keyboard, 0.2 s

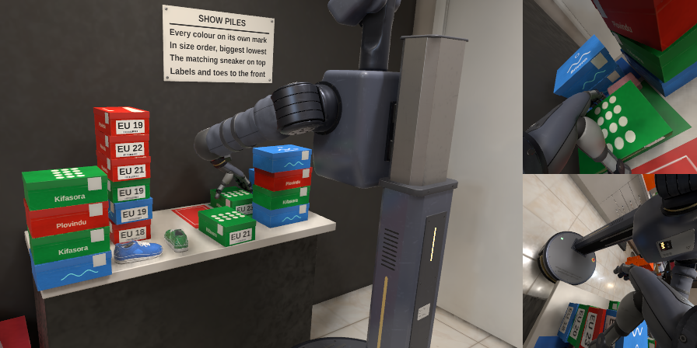R 255 248 1450, -40 92 -3, 27 9 -96, 96, tips 15 -26 115, 21 119 116, 4 119 118, -12 120 114, -28 115 94. L -89 455 1520, -5 100 -3, -83 -5 -55, 96, tips 15 24 117, 21 -118 116, 4 -116 120, -12 -115 117, -27 -110 98. Base. Camera 508, 1 23 97, 100 -4 0

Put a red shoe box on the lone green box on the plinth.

L> r1 x1 thumb -1 0 0 index 0 3 2 ring 0 -1 -1
